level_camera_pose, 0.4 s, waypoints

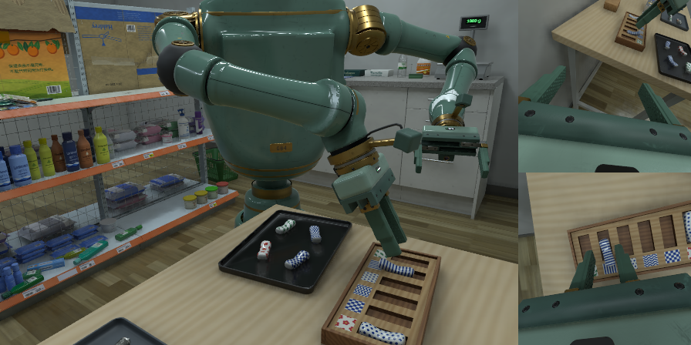R 187 266 484, 41 88 -24, -51 0 -86, 31. L 386 239 734, -32 41 -86, -94 0 34, 110. Camera 330, -1 31 95, 100 3 0
R547567371541588476449500414031 L596560433468541414406500534110

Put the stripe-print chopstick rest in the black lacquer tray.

R546574371543588479454500411026
